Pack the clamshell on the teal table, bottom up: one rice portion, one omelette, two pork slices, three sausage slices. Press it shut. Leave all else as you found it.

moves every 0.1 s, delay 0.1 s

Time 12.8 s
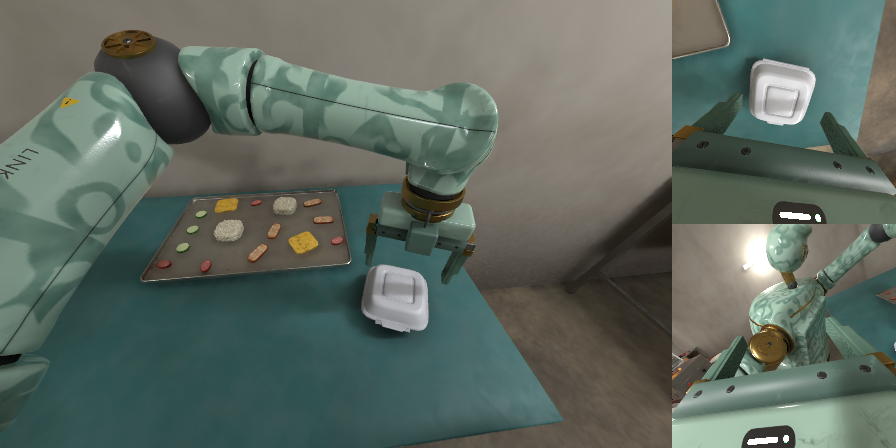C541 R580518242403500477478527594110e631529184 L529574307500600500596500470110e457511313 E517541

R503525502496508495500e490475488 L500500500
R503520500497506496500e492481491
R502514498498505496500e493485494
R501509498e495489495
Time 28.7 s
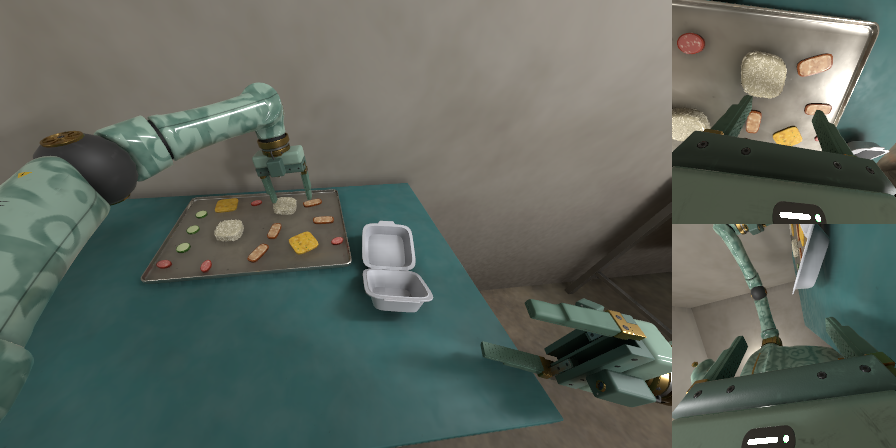C541 R556574282404500527501600501110e629567198 L471583373513599496599487497084e420534317 E517541

L479502516503495511500
L489501509502497507500
hold
L500499500
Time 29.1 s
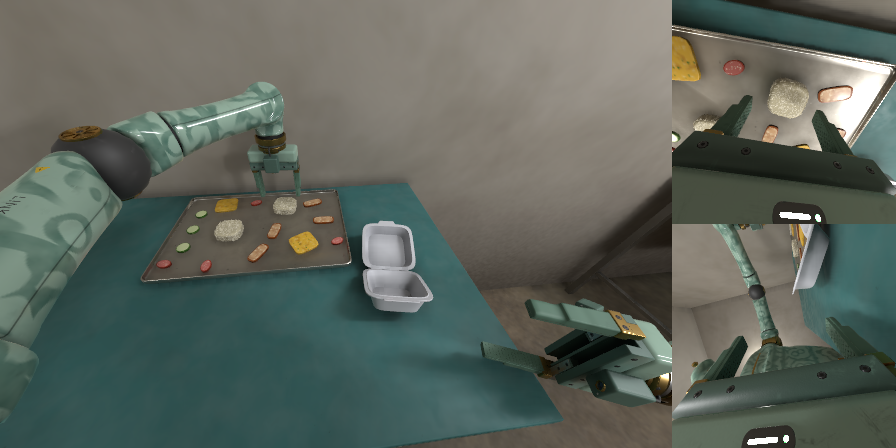C541 R556574282404500527500600501110e629567198 L463584379500600499600500504084e425533318 E517541

hold
hold
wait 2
L503512500500503500497
L506523501500505500496
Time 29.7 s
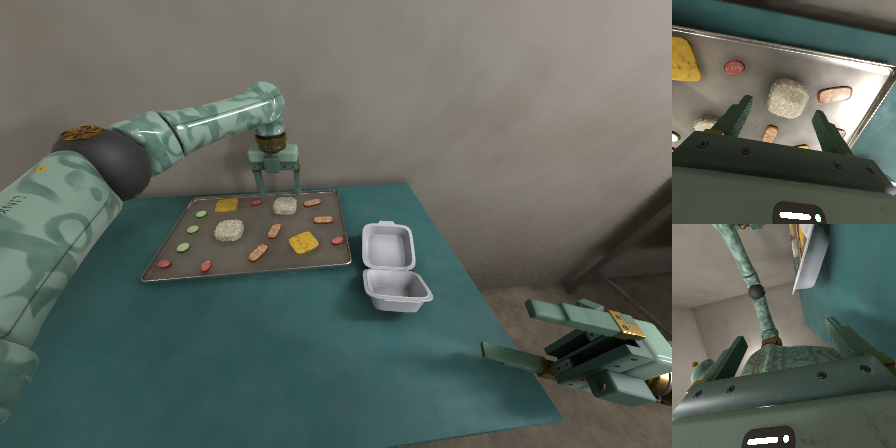C541 R556574282404500527500600501110e629567199 L464584379500600500600500503083e425533318 E517541

L505527501500504500500
L502521501500502500497
L500512500
L500503499501500499497
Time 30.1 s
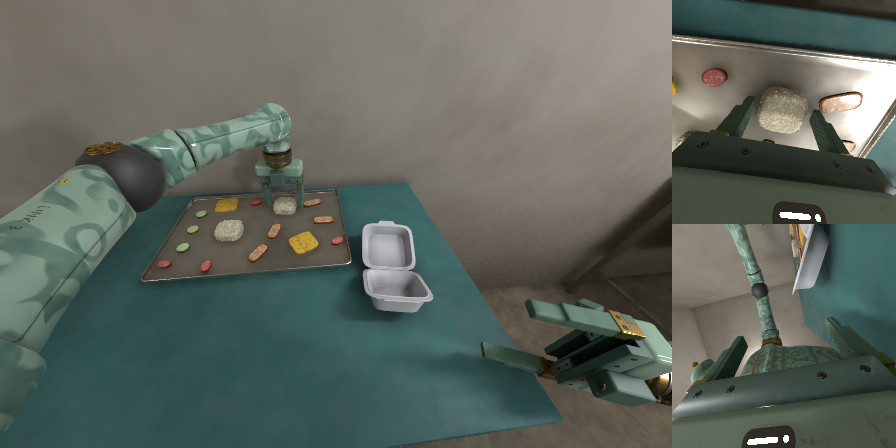C541 R556574282404500527501600501110e629567198 L465595380500600499600500498077e427538318 E517541

hold
L499499499500500500497
hold
L500500500500500500497
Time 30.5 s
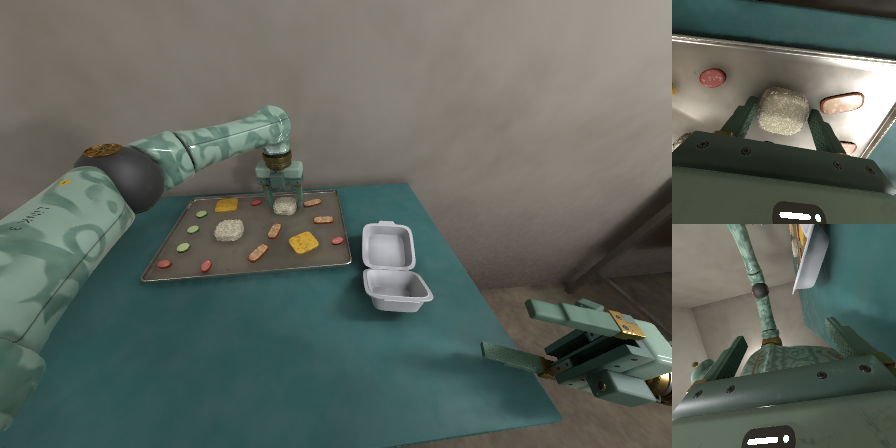C541 R556574282404500527501600501110e629567199 L465595379500600500600500498071e426539318 E517541

hold
L500499500500500500497
hold
L500499499500500500497
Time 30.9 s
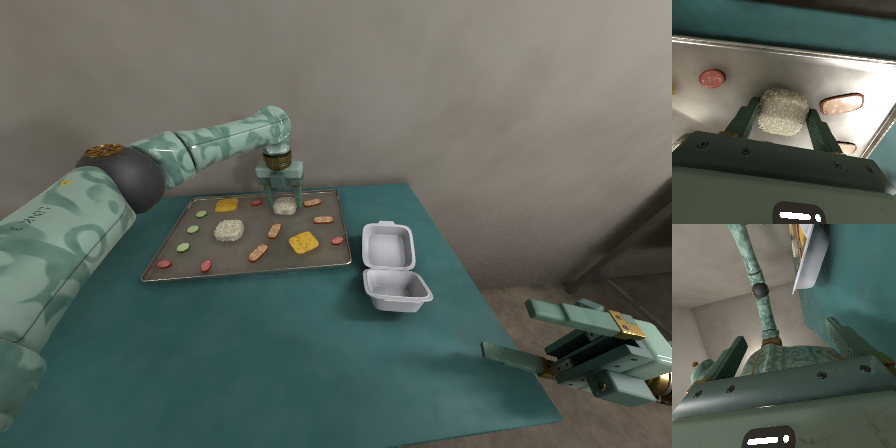C541 R556574282404500527500600501110e629567198 L465595380500600499600500498065e427539318 E517541

hold
L499499499500500500497
hold
L500499500500500500497
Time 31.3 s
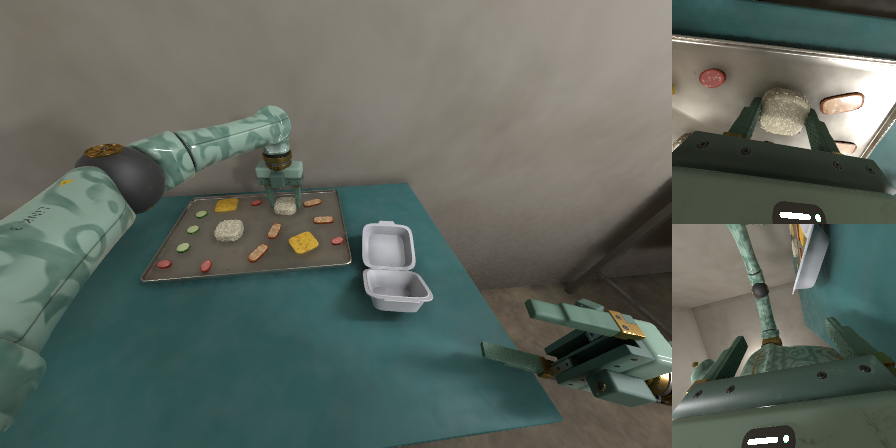C541 R556574282404500527500600501110e629567198 L465595379500600499600500498060e426539318 E517541

hold
L500491499
L501477499
L506468493500502500500
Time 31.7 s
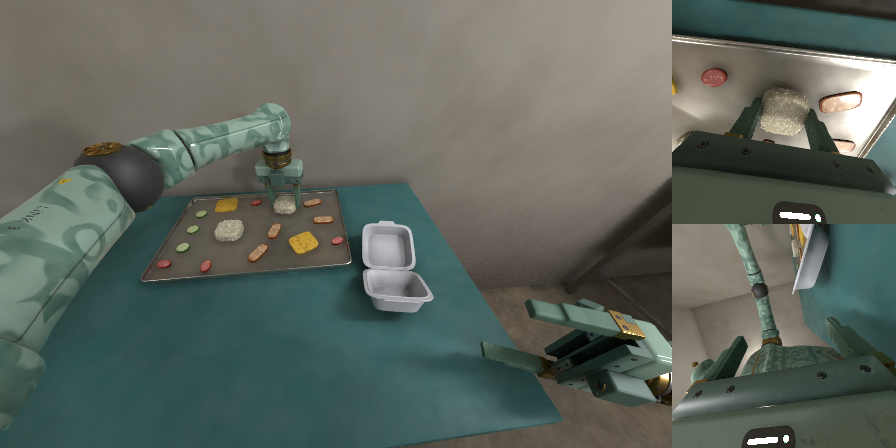C541 R556574282404500527500600501110e629567198 L465593379500600499600500498058e427538318 E517541

L514469483500506500500e494480498
L522476472500510500500
L529484464500512500500
L534490459500514500500
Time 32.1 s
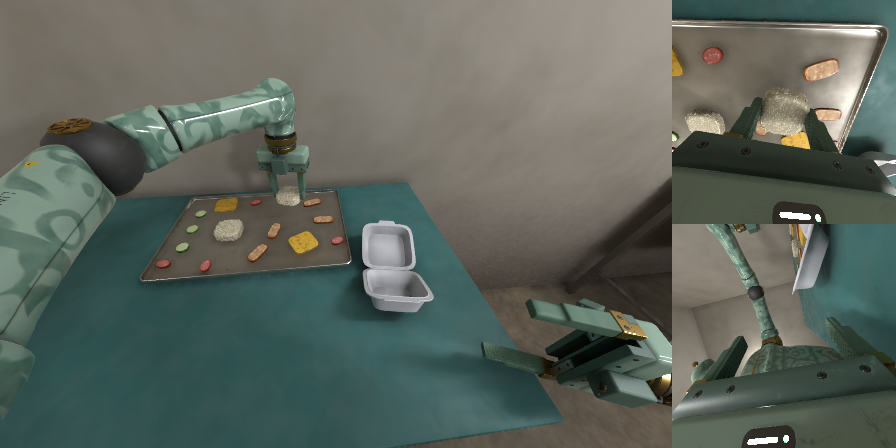C541 R556574282404500527500600500110e629567198 L472581371500600500599500488058e424530317 E517541

L535492457499515500500
L535492457499515499500
L535492458499515499500
L535492457500515499500
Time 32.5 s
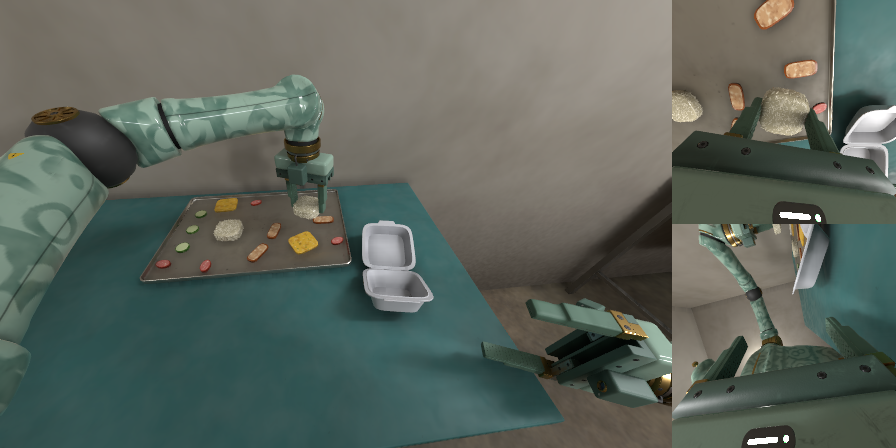C541 R556573282404500527500600501110e629567198 L486578353500600500594500467058e424527317 E517541

L536492457500514500500
L536492457499514500500
L536492458499515500500
L536494458499515499500
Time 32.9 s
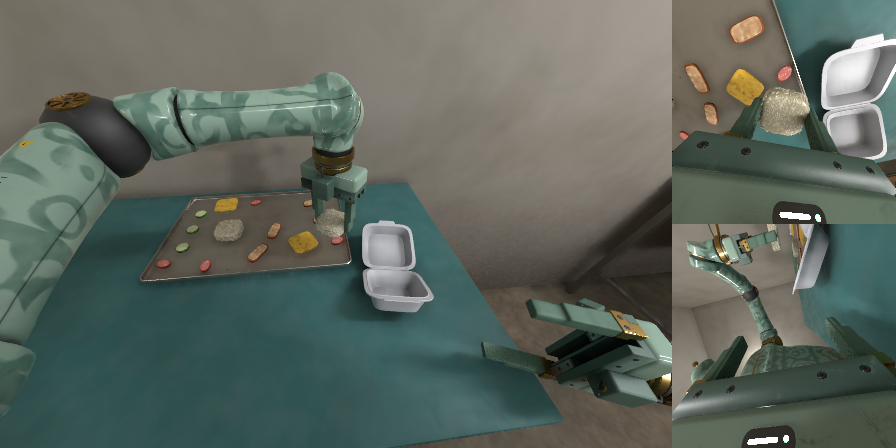C541 R555573282404500527500600501110e629567198 L501575336500600500585500448058e430524317 E517541

L537495459500514499500
L538497460500513499500
L539499461500512500500
L536500465499510500500
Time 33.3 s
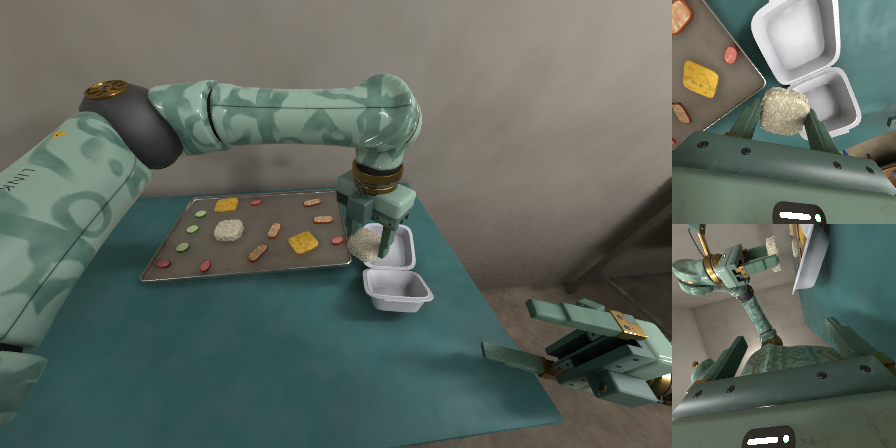C541 R555573282404500527500600501110e629567198 L517574319500600500573500432058e442521318 E517541

L531500472499509500500
L521500481500506499500
L509500491
hold
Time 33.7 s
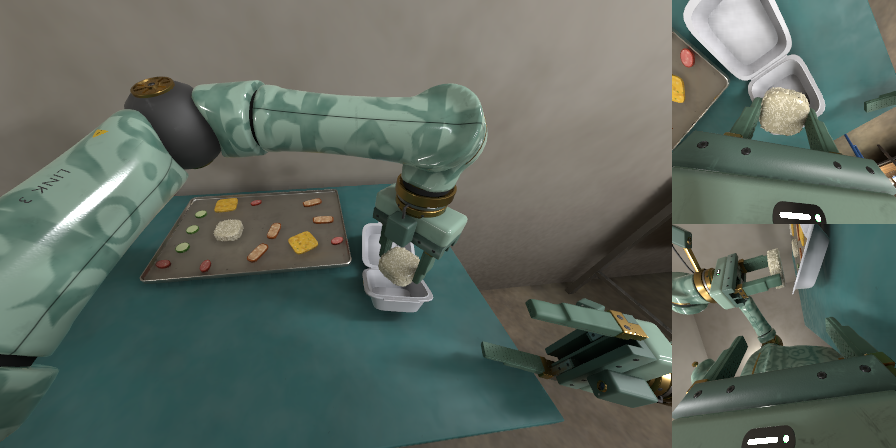C541 R555574282404500527500600501110e629567198 L528574308500600500565500424058e456520316 E517541

hold
hold
hold
L498510501
L497522502500501500500e496521505
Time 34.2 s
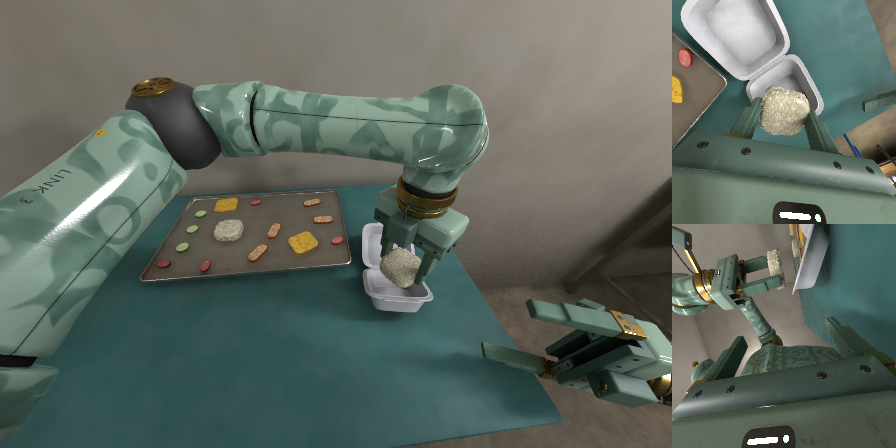C541 R556573282404500527500600501110e629567198 L528574308500600500566500424058e456520316 E517541

L497529502e498524505
L498528499e499520503
L499523495
L499517491
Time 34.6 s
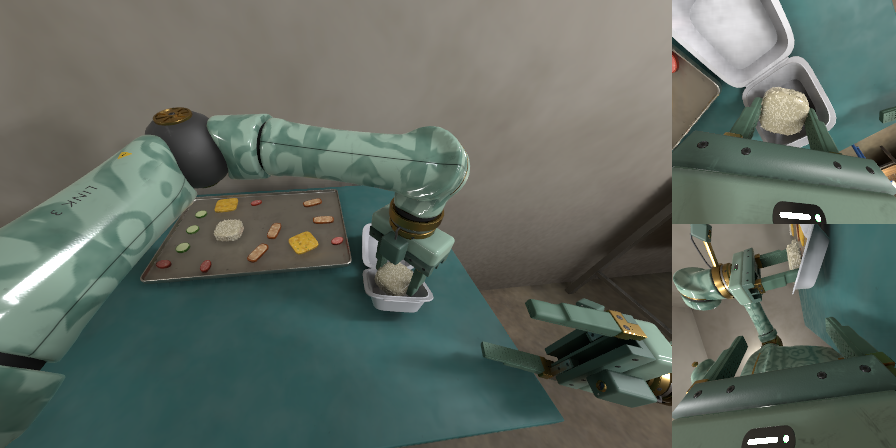C541 R556574282404500527500600501110e629567198 L527585309500600500565500424058e455529318 E517541

L499513490
L499512490
L499511491
L499510493
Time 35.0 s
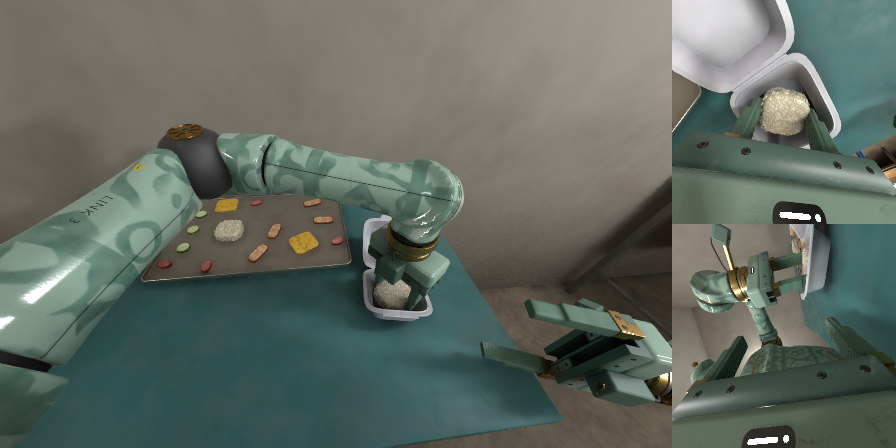C541 R556574282404500527500600501110e629567199 L527592306500600500565500424058e456533318 E517541

L500506496
L500502498500500500504
hold
L499496500
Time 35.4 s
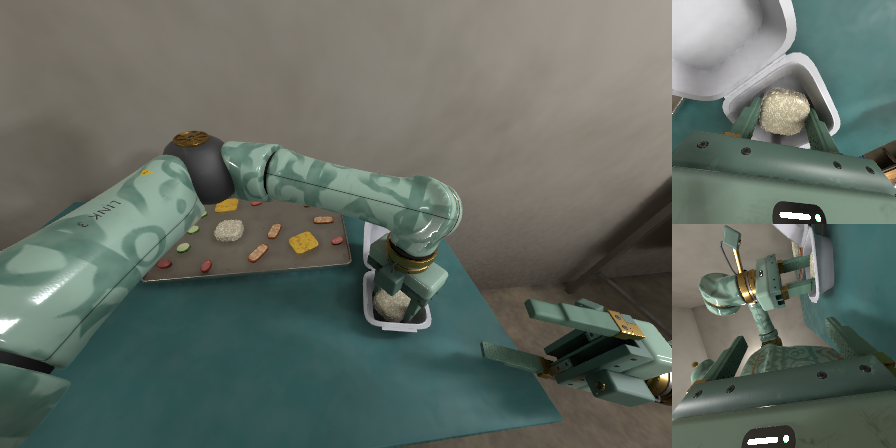C541 R556574282404500527500600501110e629567199 L527595304500600500565500424062e456534318 E517541

L500484500
L499472500
L495468501500498500500
L490472502500495500500
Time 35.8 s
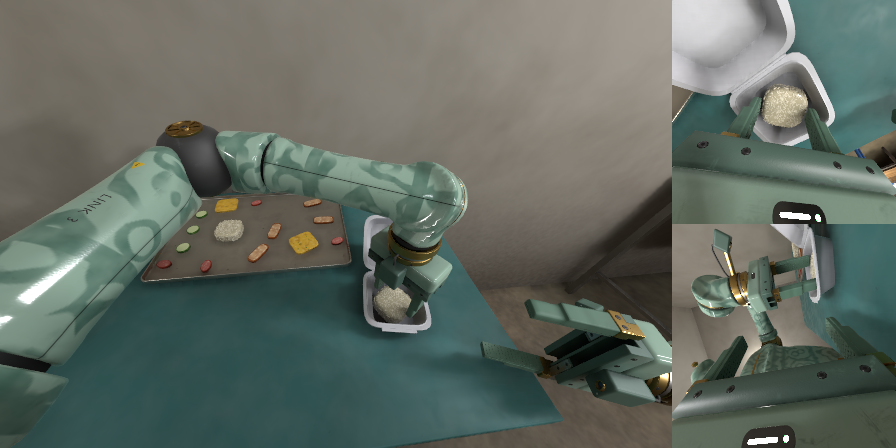C541 R556574282404500527500600501110e629567199 L527589304500600500565500424062e456530318 E517541

L481482504500490500500
L474492505500485500518
L469497506499482500500e469496502
L468498507499482500500
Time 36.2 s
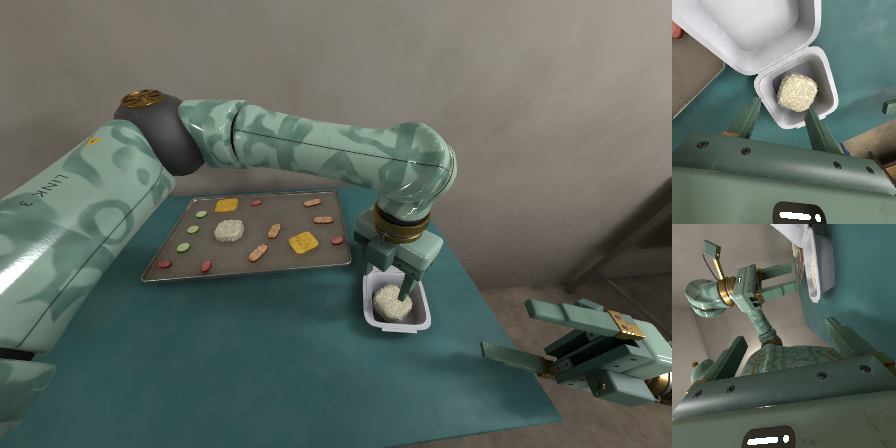C541 R556574282404500527500600501110e629567199 L520581306500600500575500434071e448523318 E517541

L467499509500482501500
L467500511500482501500
L470501515500483501500
L474502519500483500500
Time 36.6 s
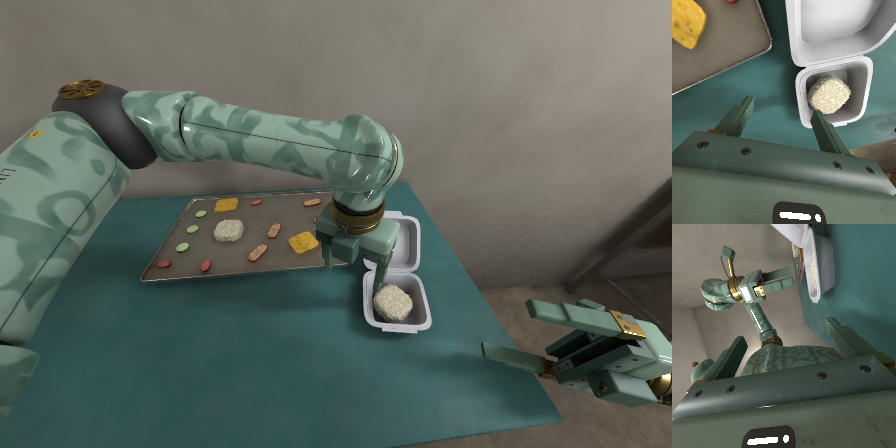C541 R556574282404500527500600501110e629567198 L506581309500600500590500456080e434521317 E517541

L481502519500482500500
L485502517500482501500
L487502516500483501500
L487502518500482500500
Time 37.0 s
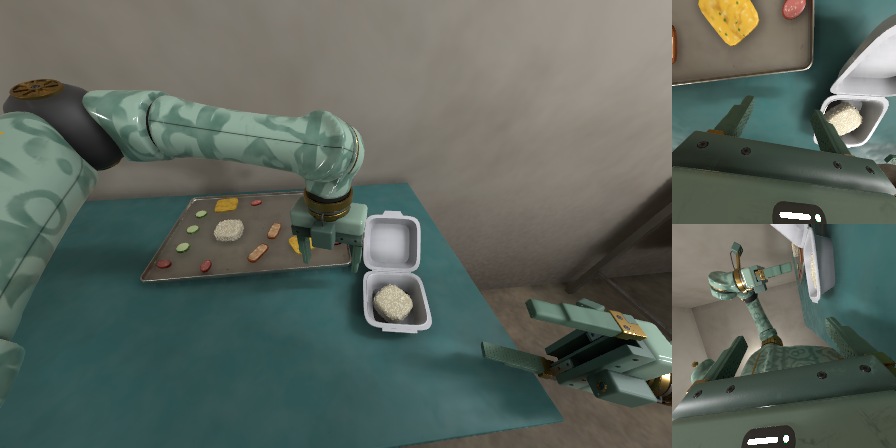C541 R556574282404500527501600501110e630567198 L498582317500600499598500480080e425520316 E517541

L487502520500482500500
L487502521500482500500
L487503521500483500500
L486503522501483501500
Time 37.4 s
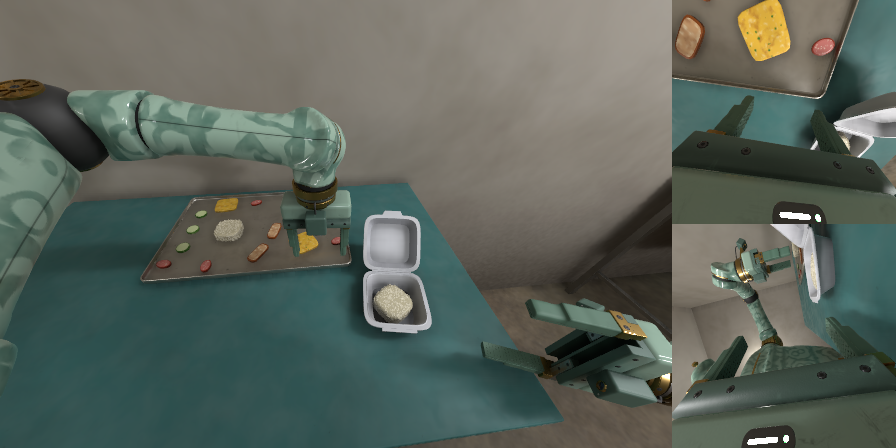C541 R556574282404500527500600501110e629567198 L492583325500600499600500506080e421520315 E517541

L486503523501482501500
L487502522501482500500
L486503522500483500500
L486503522500483500500
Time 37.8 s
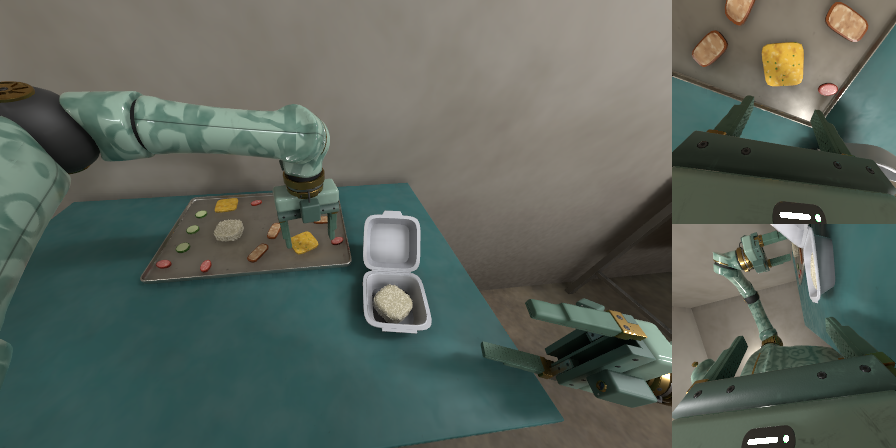C541 R556574282404500527500600501110e629567198 L487584335500600499595500532080e418521314 E517541

L489503519500485500500
L492502514501488500500
L495500508
L498499502500498500500
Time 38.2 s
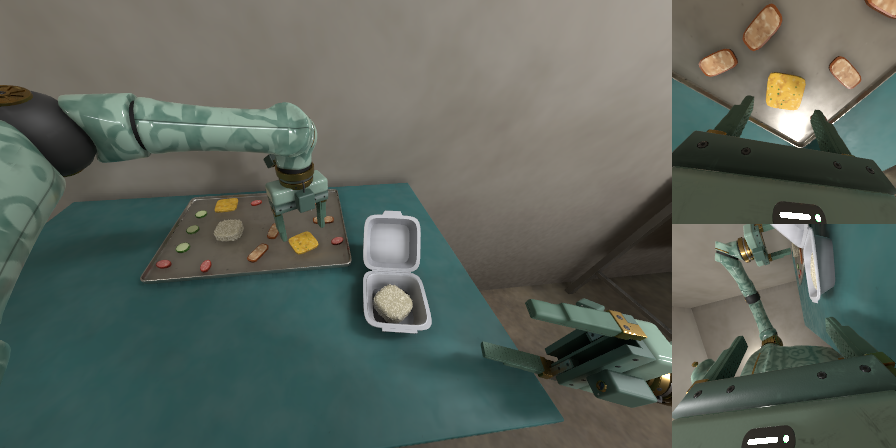C541 R556574282404500527500600501110e629567198 L482586343500600499586500552080e416521313 E517541

hold
hold
hold
L499513501501500500492
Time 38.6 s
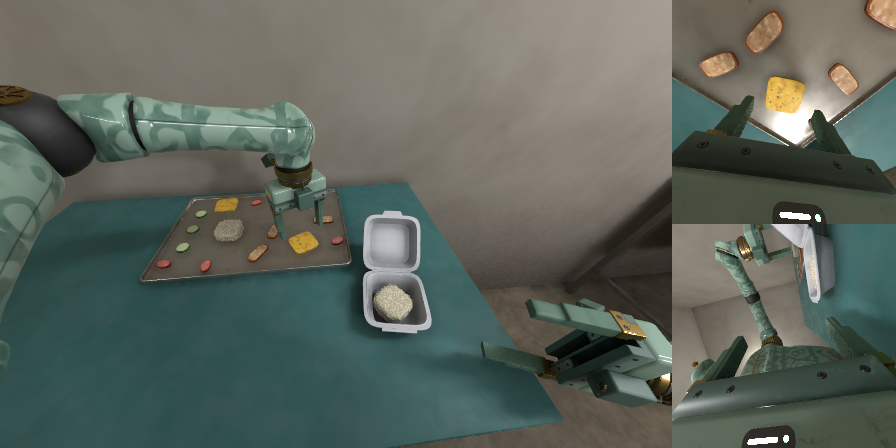C541 R556574282404500527500600501110e629567198 L481585344500600499585500553080e416521313 E517541

L499526502500499500500
L499529502
L500523501500499500500
L500512499
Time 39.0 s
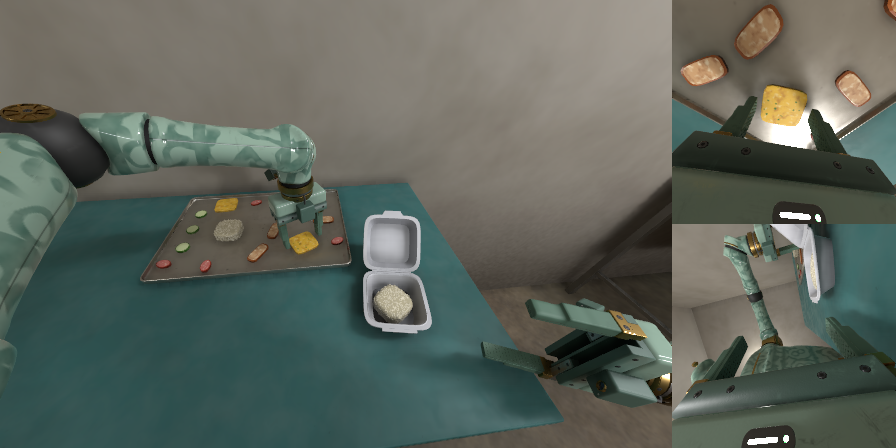C541 R556574282404500527501600500110e629567198 L481595345500600499584500554072e417526314 E517541

hold
hold
hold
L500502499500500500485
hold
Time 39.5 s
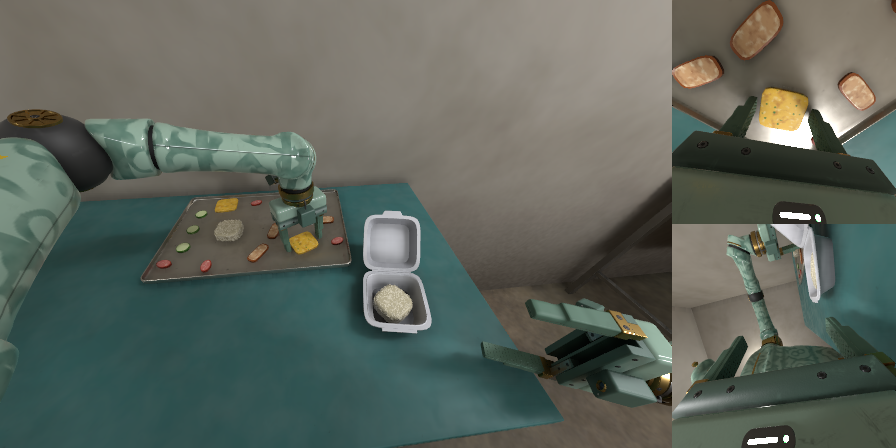C541 R556574282404500527500600501110e629567199 L481597345500600500584500555072e417527315 E517541

hold
L499502499499500500497
hold
hold
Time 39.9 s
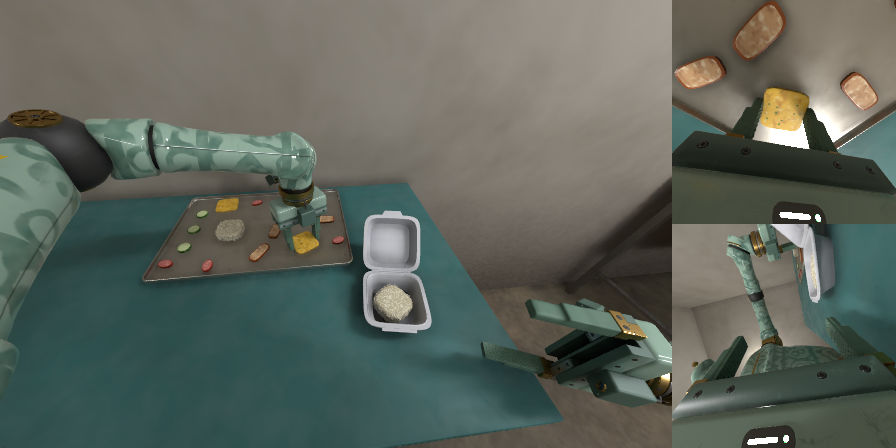C541 R556574282404500527500600501110e629567199 L481597345501600500584500555056e417527315 E517541

L499500499
L499488499
L500475498500501501500
L505468492500503500500
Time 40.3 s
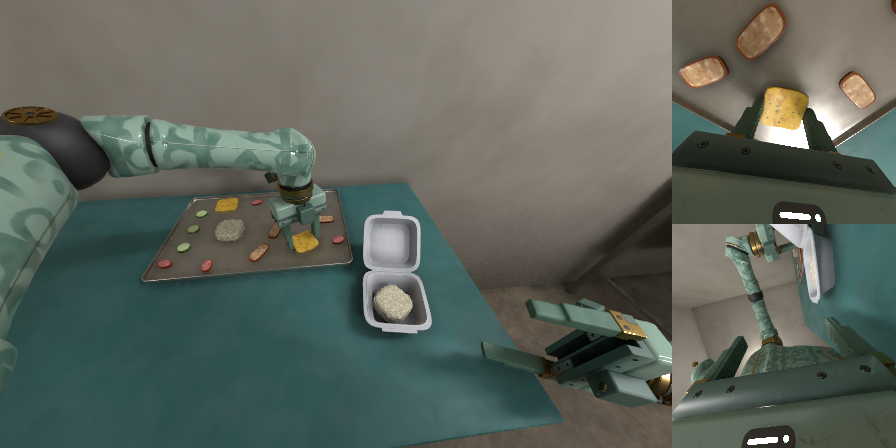C541 R556574282404500527500600500110e629567198 L481593345500600499584500555055e416527314 E517541

L510471483500506500500
L516480471500510500500
L522489461500513500500
L526494456500515500500
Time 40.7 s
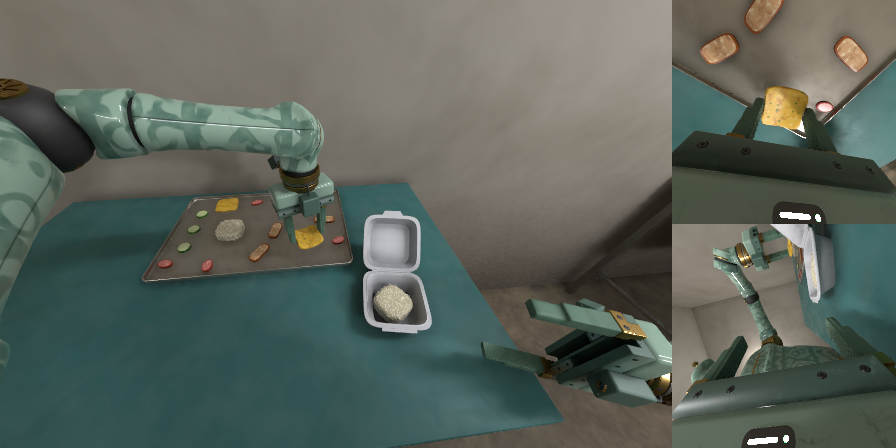C541 R556574282404500527500600501110e630567198 L486584336500600500589500545055e417520313 E517541

L527496456500516500500
L529497458499516500500
L533497461499516500500
L538498465499516499500
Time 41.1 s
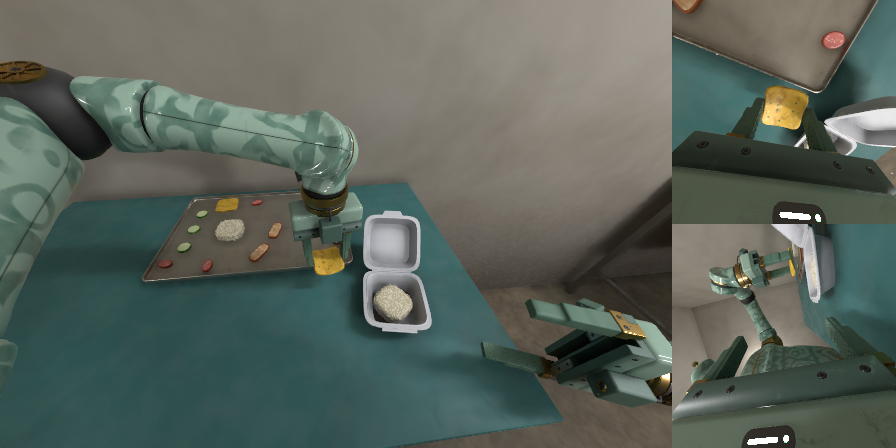C541 R556574282404500527500600501110e630567198 L498582318500600500597500523055e425517315 E517541

L542499470500515499500e541503505
L545500478500514500500e546505503
L546501484500513500500
L541501488500510499500
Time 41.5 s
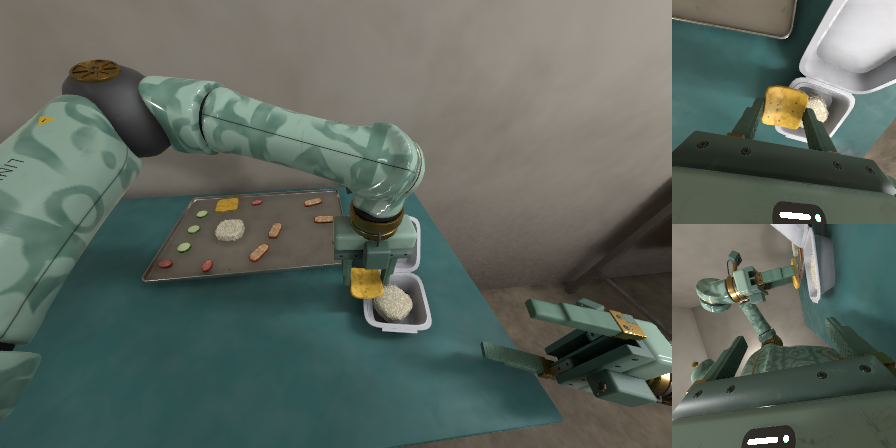C541 R556574282404500527500600501110e629567198 L516582307499600500600501502055e443517316 E517541

L531501492500508499500
L517501496
L506500499
L500499500500500499503
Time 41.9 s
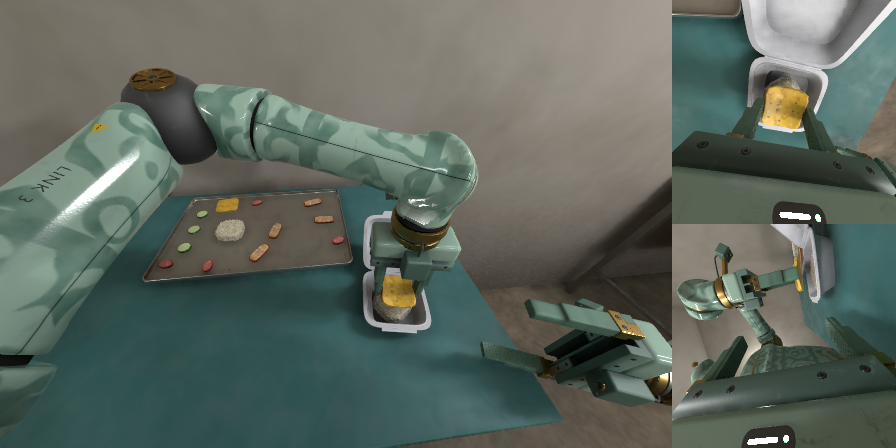C541 R556574282404500527500600501110e629567199 L527583304499600500600501492055e456518315 E517541

hold
hold
L500499500500500500497
hold
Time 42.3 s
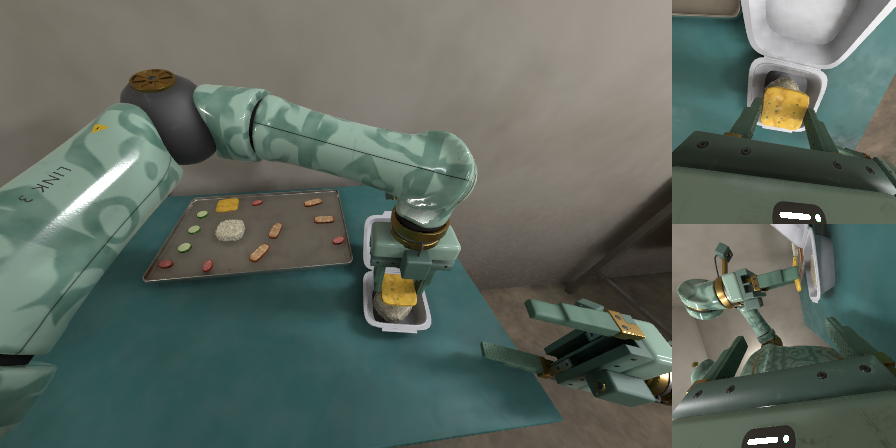C541 R556574282404500527500600501110e629567199 L527583304500600499600500492058e456518315 E517541

L500500499500500500490
hold
L500500500500500500509
L500499500
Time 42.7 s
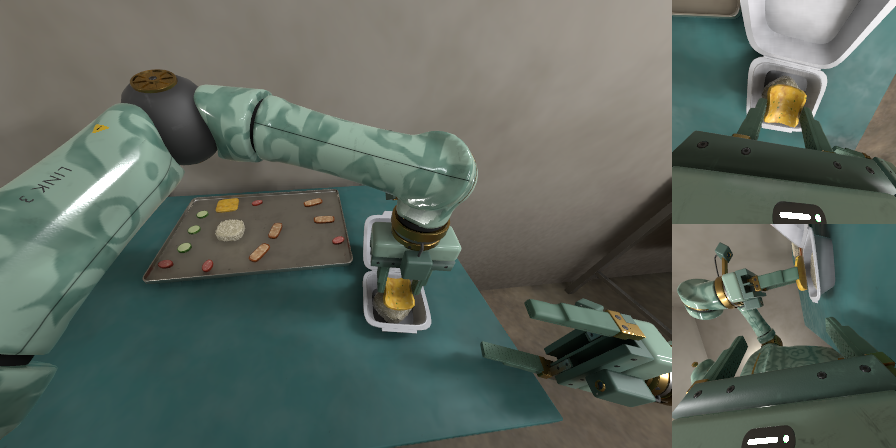C541 R556574282404500527500600501110e629567199 L527583304500600499600500492048e456518315 E517541

hold
hold
hold
L500508500
L500516501
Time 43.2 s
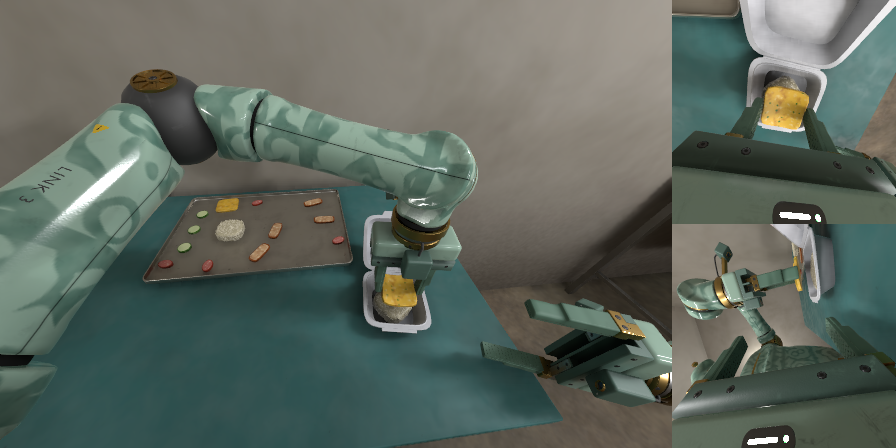C541 R556574282404500527500600501110e629567199 L527583304500600499600500492057e456518315 E517541

L500519500
L499515500
L499508499
L499503499500500500507
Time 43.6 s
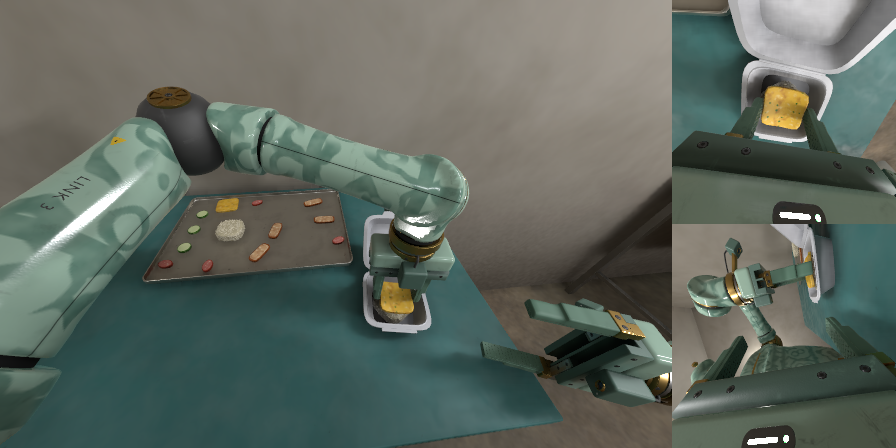C541 R556574282404500527500600501110e629567199 L527590304500600499600500492057e457523316 E517541

hold
L500499500
hold
L500497500
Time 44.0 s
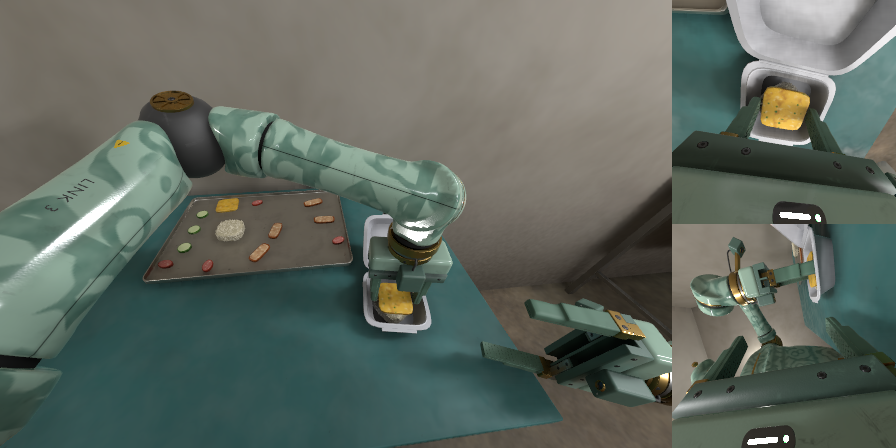C541 R556574282404500527500600501110e629567199 L527591304500600499600500492064e457523316 E517541

L499485500
L495474502
L482475507
L467484513500500500478
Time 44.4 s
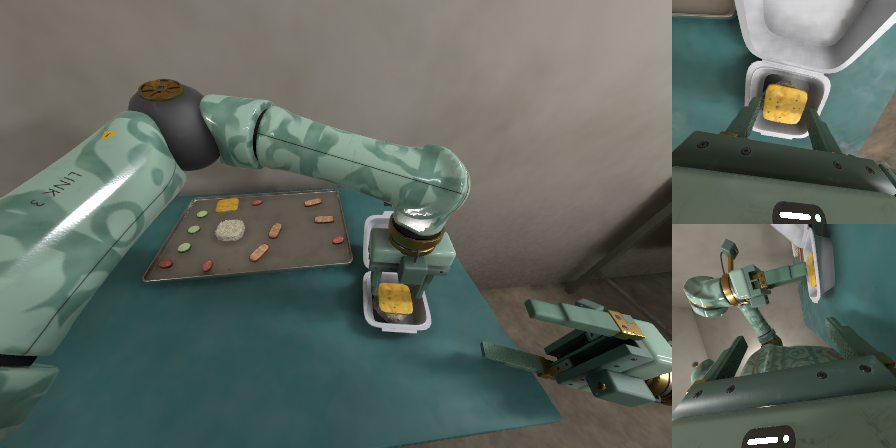C541 R556574282404500527500600501110e629567199 L526585305500600499600500492064e455519316 E517541

L457493519
L453498521e452507503
L453500525500501501500e453508500
L455502529e456511498
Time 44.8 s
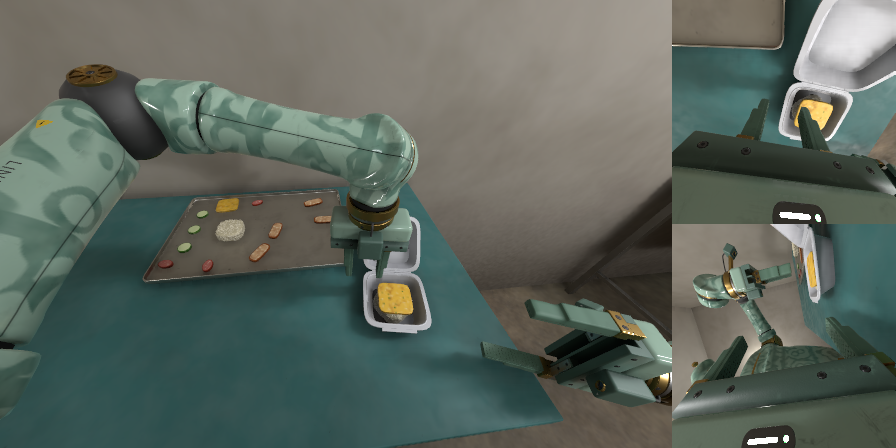C541 R556574282404500527500600501110e629567199 L511581312501600499600499492042e438518317 E517541

L458504532e460511496
L459506533500501501500
L460505535
L461505535
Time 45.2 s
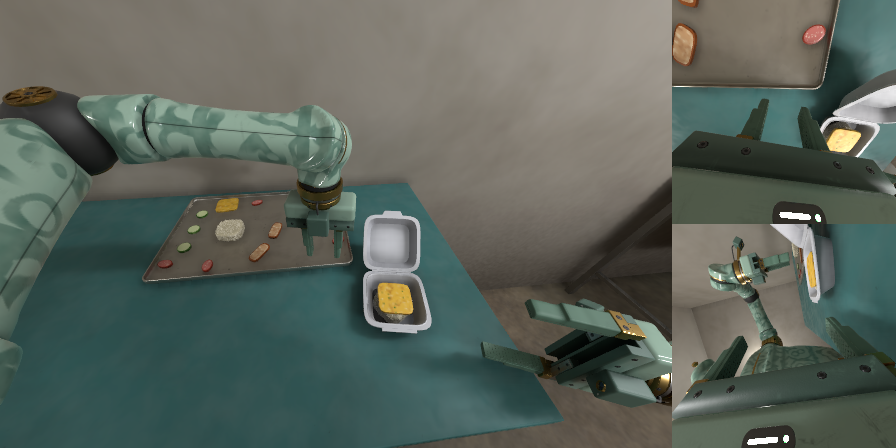C541 R556574282404500527500600500110e629567198 L493582325500600499600500491042e421523315 E517541

L462505536501501500500
L462505536
L462505535500501501500
L463504534500501501500
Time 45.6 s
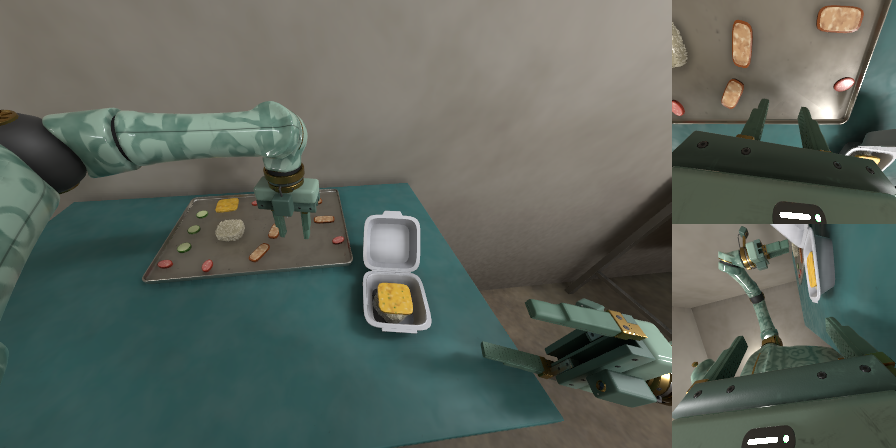C541 R556574282404500527501600501110e629567198 L477584340501600499599499489042e409527312 E517541

L468504529
L475503523
L486501513
hold
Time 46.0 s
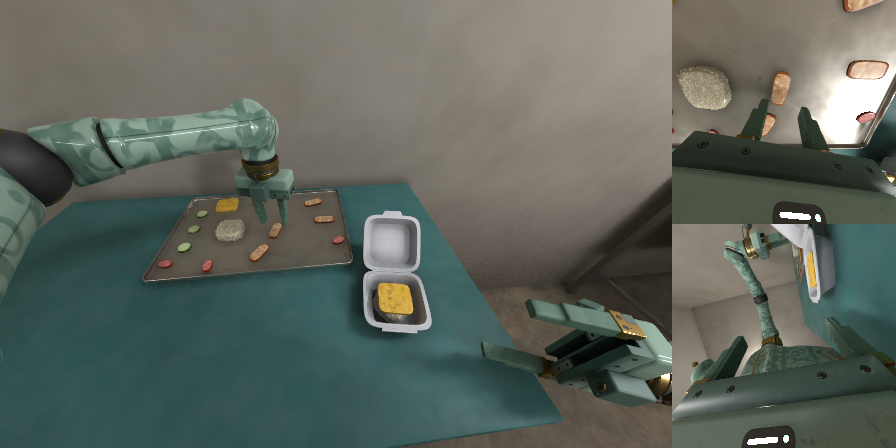C541 R556574282404500527501600501110e630567198 L463586353500600499599499488042e405531310 E517541

hold
hold
hold
L501512502500500500496
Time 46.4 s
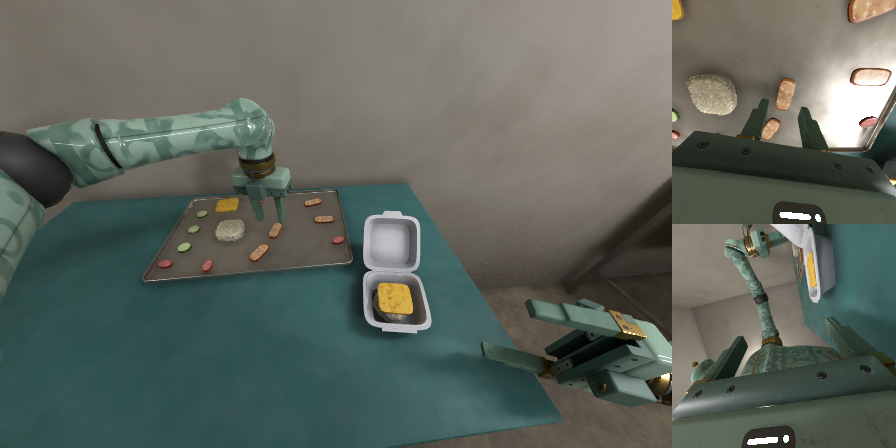C541 R556574282404500527500600501110e629567198 L462586354500600499599500488042e404531310 E517541

L501524504
L501527503
L500521501
L500511500
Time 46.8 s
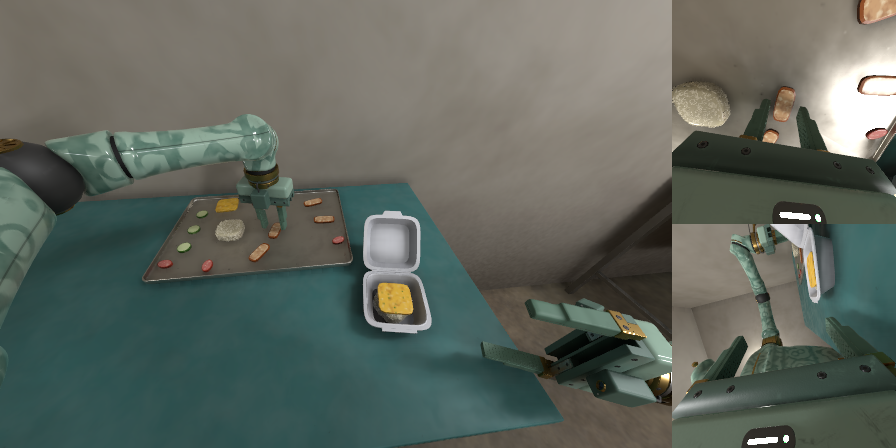C541 R556574282404500527500600500110e629567198 L462594355500600499599500488038e405535311 E517541

hold
hold
hold
L500501500500500500484
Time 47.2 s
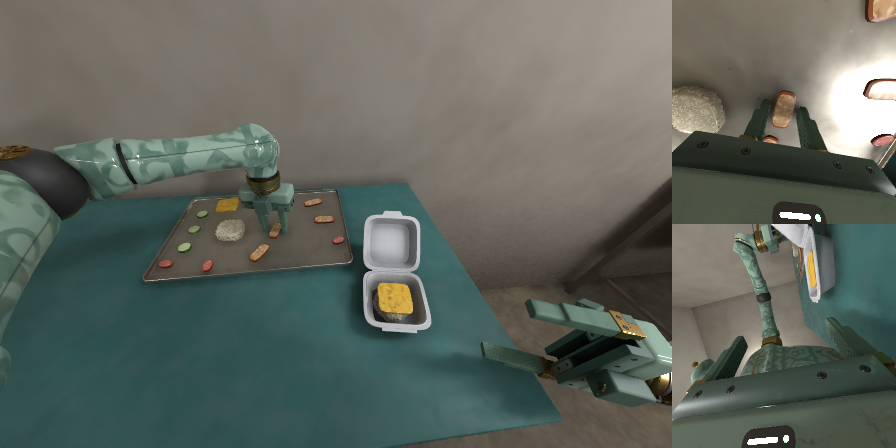C541 R556574282404500527501600501110e629567199 L463597356500600499599499488038e405536311 E517541

hold
hold
hold
L500494499
L500481499
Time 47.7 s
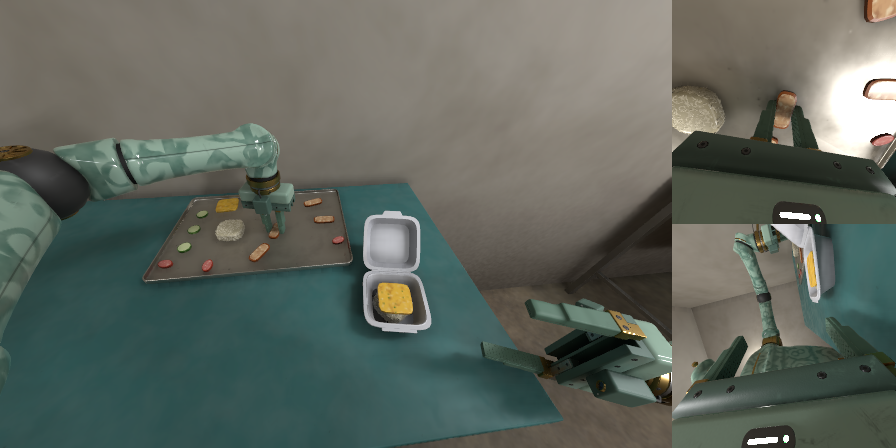C541 R556574282404500527500600501110e629567199 L463597356501600499599499488023e405536311 E517541

L504470496500500500497
L510468489500500500496
L520475480
L521487479
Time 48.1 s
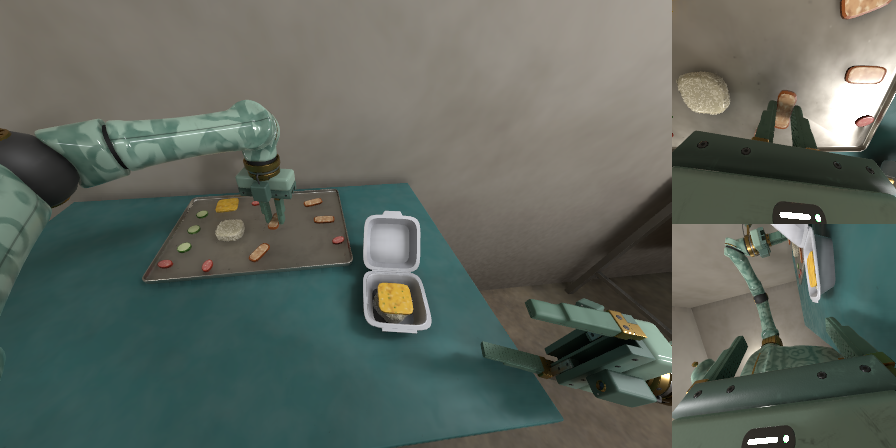C541 R556574282404500527500600501110e629567198 L465585352501600500599499488021e406531311 E517541

L512496488500499500500
hold
hold
hold
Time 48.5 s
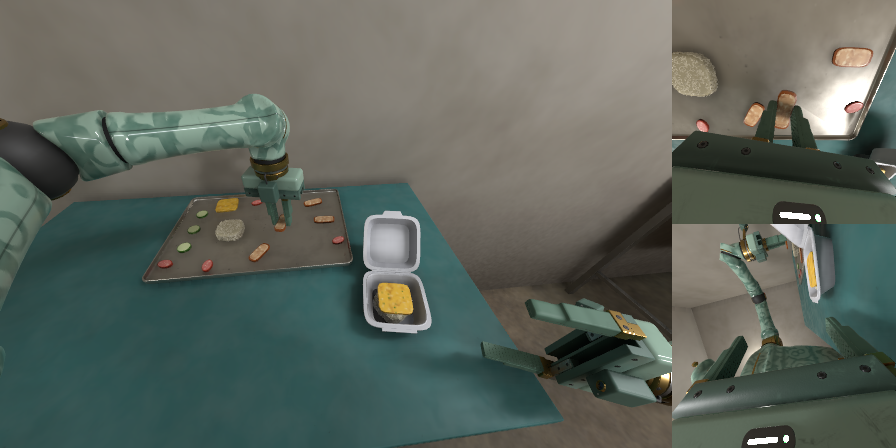C541 R556574282404500527500600501110e630567198 L470584348500600500599500489021e407529311 E517541

L511498488
L523496476
L531495469
L534496466500499500500
